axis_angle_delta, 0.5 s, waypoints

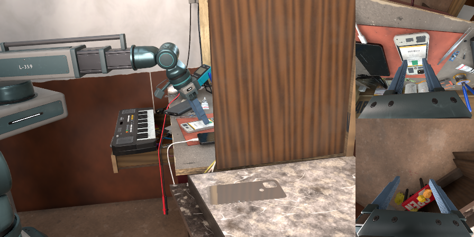R 793 -170 9, 0 0 -100, 0 100 0, 80. L 531 555 30, 20 36 -91, -87 49 0, 39. Camera 1184 -248 413, -65 68 -34, 74 67 -8

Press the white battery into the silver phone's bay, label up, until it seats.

right position: 0.0 0.0 -0.8; rotation: 0.46 -0.88 0.10 0.1
left position: 0.0 0.0 -0.8
